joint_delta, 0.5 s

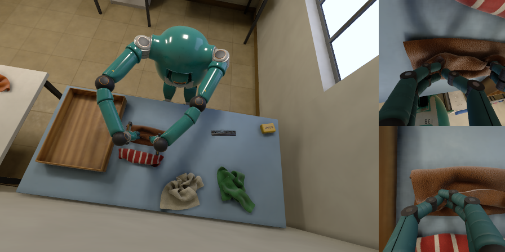R joints 106 51 -88 62 115 -99 -58, 533 -223 53, -44 3 -90, 0 100 3, 0, tips 0 -5 143, 12 1 143, -12 10 146. L joints 110 10 -72 25 -69 97 -49, 537 -78 55, -42 -23 -88, 9 -97 21, 0, tips 0 7 143, 12 -10 146, -12 -9 145. Torso joints 412. Base. Camera 864 63 1117, -38 5 -92, -12 99 10

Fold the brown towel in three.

R507501479491511504486554t500468503i500533504m500525501 L493519500531500499510554t500528503i500475501m500473501
